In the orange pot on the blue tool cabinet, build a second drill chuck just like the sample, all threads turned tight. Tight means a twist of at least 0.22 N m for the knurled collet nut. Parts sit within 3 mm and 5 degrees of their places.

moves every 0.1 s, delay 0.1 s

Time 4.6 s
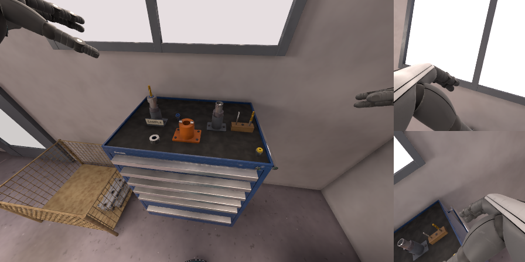C542 R582528309429548552570536562096t515488623i521606624m504606625e636549236 L444506334562546564554534423096t515512623i521394624m504394625e380549279

hold
R500497500 L500497499
R500489499e500490499 L500489499e506495504
R500481498e499482498 L500481499e509489504
R500476498e500475496 L500475498e509484503
R500475500e500471494 L500475499e509482504
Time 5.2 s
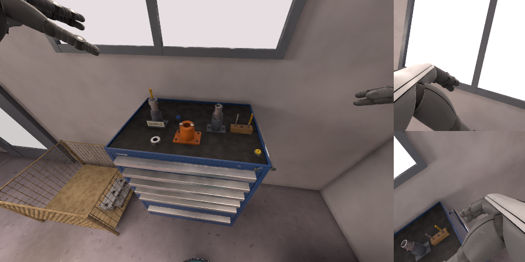C542 R582527311429548552570536562096t515488623i521606624m504606625e636548237 L444505336562545564554534423096t515512623i521394624m504394625e383551283

R500476501e500472494 L500476501e509483504
R500480502e500478497 L500481502e508486501
R500488501e499488499 L500489502e507493501
R500496501 Le506501503
R500501501
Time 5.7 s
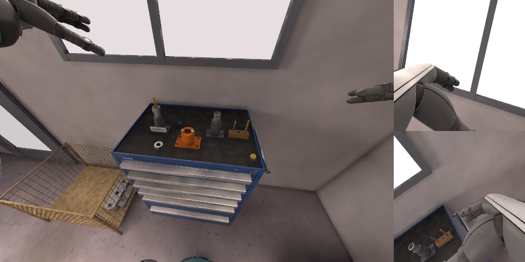C542 R582528314429548552570536562096t515488623i521606624m504606625e636548239 L444507339562546564554534423096t515512623i521394624m504394625e388555287

hold
hold
hold
B502502499
B510507496
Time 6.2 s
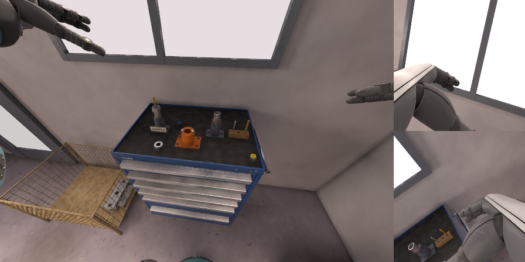C542 R582528314429548552570536562096t515488623i521606624m504606625e635548239 L444506339562546564554534423096t515512623i521394624m504394625e388555287

B522516491
B534524486
L497502505 B542530484
B543531483
B540529484
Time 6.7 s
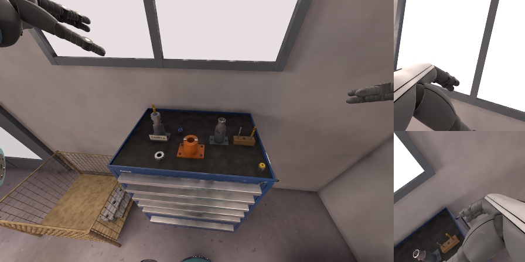C542 R582528314429548552570536562096t515488623i521606624m504606625e636548238 L444507339562546564555534423096t515512623i521394624m504394625e388555287

B532523487
B521515491
B508506496
hold
hold
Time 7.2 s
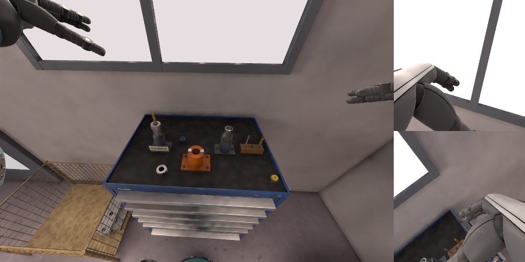C542 R582528314429548552570536562096t515488623i521606624m504606625e636548238 L444506339562546564554534423096t515512623i521394624m504394625e388555287

hold
hold
hold
hold
hold
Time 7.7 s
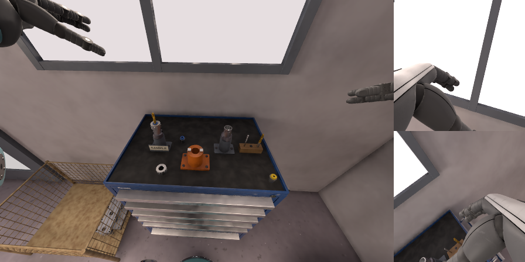C542 R582528314429548552570536562096t515488623i521606624m504606625e636548238 L444506339562546564554534423096t515512623i521394624m504394625e388555287

hold
hold
hold
Lm500501500
Li498500500m500515500
Li496500500m500547485
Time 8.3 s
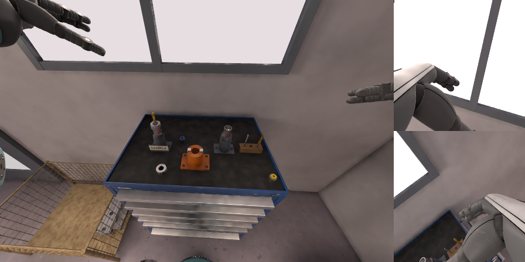C542 R582528314429548552570536562096t515488623i521606624m504606625e636548238 L444506339562546564554534423096t515512623i521394624m504397625e388555287

Li495500500m501555465
Lm502542453
Li498500500m502518464
hold
Lm501502494
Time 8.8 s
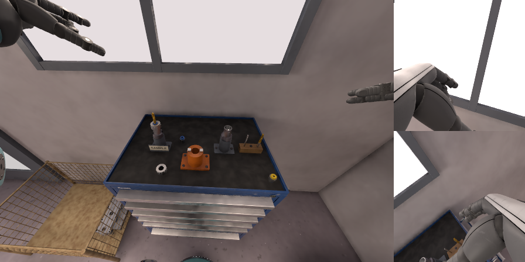C542 R582528314429548552570536562096t515488623i521606624m504606625e636548238 L444506339562546564554534423072t515512623i516395624m506456576e388555287

Lm500501498
R499501501500498499500t500505501i500495501m500494500 L501502501500501502500t500495501i499505501
R498504504500494497500t500511501i500489501m500489500 L503504504499502504500t500489501i499511501
R497507507501488494500t500511501i500488501m500488500 L505507507499504507500t500488501i500512501
R495510510502484492500t500511500i500490500m500489500 L506509509498505510500t500487500i500513500
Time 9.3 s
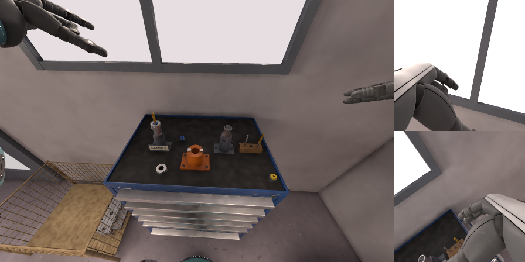C542 R581530316427551545565532568083t515497624i521595626m504597625e636549239 L445508341561550562550537421057t515503624i515405625m506457575e388555287

R492513512503480490500t500510501i500495501m500497500 L507512511498506512500t500488500i500513500
R490514514504477488500t500501500i500499500m500499500 L508513512498507513500i500505500
R489515515506475487500t500505500i500498500m500498500 L508516514498508515500t500489500i500511500m500500499
R487515515507475487500t501517499i500489500m500493500e499495509 L509517515498510516500t500498500i500502500m500500499
R485515516508475487500t500500499i500499500m500497500 L509519515498510517500t500496500i500504500
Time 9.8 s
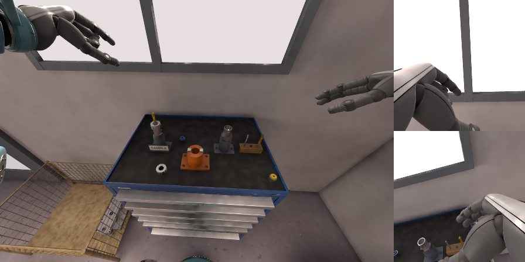C542 R575538322426565518536514592065t515509625i521588626m504590625e635547241 L449517347553567551527544414035t515488624i515420625m506457574e388554288

R484515516509475487500t500495500 L508521516498510517500t501483498i502516498m500500498
R483516515509476487500i500505499 L508522516499511517500t500499500i500500501m500500501
R482516514510476487500 L507522515499512516500i500496500m500500501
R481515514510476487500t500499500 L506523514499512516500
R480515514511476487500 L505524514499511517500
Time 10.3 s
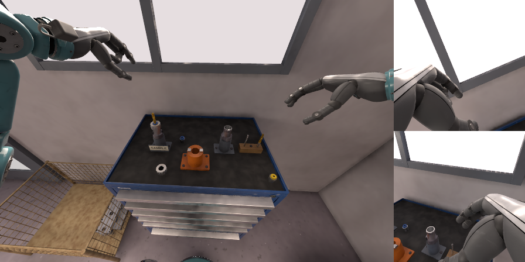C542 R566547329440580500491494599070t515504625i521589625m504589625e629557258 L453529355539583539495545411033t515486624i515420625m506457574e390555290

R480515514512476487500 L504525515500511517500
R480515513512477487500 L503525515500512516500
R479514512513477487500 L502526514500513516500
R478514512513477488500 L501527513500513516500
R478513512513477488500 L500528513500512515500
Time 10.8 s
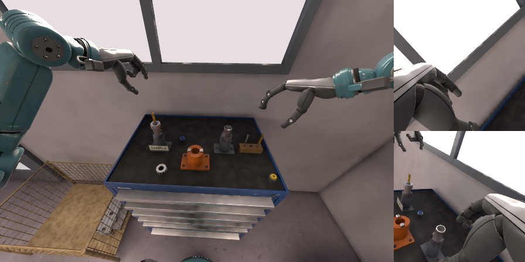C542 R556555336462592498447480582070t515504625i521589625m504589625e620562272 L454544362520593532462538416034t515487624i515419625m506457574e392556291

R479513512513477487500 L499529513500512515500
R479513512514477487500 L497530513500513515500
R479513511514478488500 L496530512500514516500
R479513511514478488500 L495530511500514516500
R479512511514477488500 L494530510500513515500
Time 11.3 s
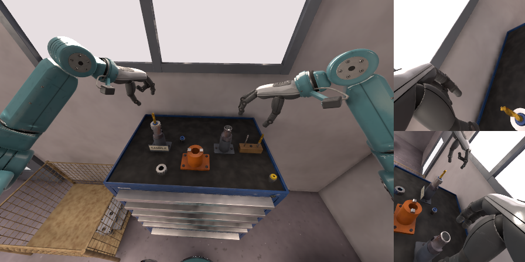C542 R545563343483598510414480546070t515504625i521589625m504589625e609563284 L451560369500596530433522429034t515487624i515419625m506457574e395557293

R479511510514477488500 L493530510500513514500
R480511510514478488500 L492527508500512512500
R483510509513479488500 L493523506500510510500
R486509507510482490500 L494519504500508509500
R489506505508486493500 L495515503499507507500
